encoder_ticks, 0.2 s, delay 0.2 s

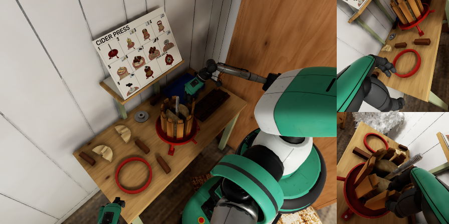R joints 45 45 -43 99 80 -73 -35, 480 -135 284, 0 -2 -100, 31 95 -1, 13, tips 14 31 124, 24 58 126, 6 60 125, -10 42 56, -22 42 51. L joints 72 111 -97 99 144 -50 -89, 302 499 261, 9 -8 -99, -68 72 -12, 58, tips 15 -10 124, 24 -83 125, 6 -83 125, -10 -40 66, -21 -39 60. Torso joints 342. Base. Camera 38 474 1168, 43 -42 -80, -71 -71 -1
2566,2555,1560,3177,2958,1214,1647,13,14,31,124,24,58,126,6,60,125,-10,42,56,-22,42,51,2865,3315,944,3178,3688,1477,1031,58,15,-10,124,24,-83,125,6,-83,125,-10,-40,66,-21,-39,60,342,0,0,2048

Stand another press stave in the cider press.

2541,2551,1562,3179,2942,1252,1676,0,17,48,119,22,46,122,5,53,122,-10,43,56,-21,42,51,2866,3315,944,3178,3688,1477,1031,58,15,-11,124,24,-83,125,6,-83,125,-10,-40,66,-21,-39,59,342,0,0,2048
